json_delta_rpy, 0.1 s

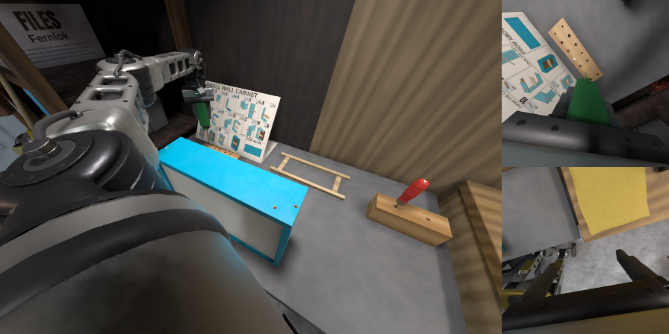R 359 -329 338, 0 -1 -100, 26 -97 1, 110. L 365 697 203, 2 3 -100, -87 49 0, 42. Base. Head 50 44. Camera 93 63 543, 46 55 -70, 77 -64 0

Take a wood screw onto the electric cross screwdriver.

{"left": {"position": {"x": 0.1, "y": 0.7, "z": -3.5}, "grip": 0.29}}
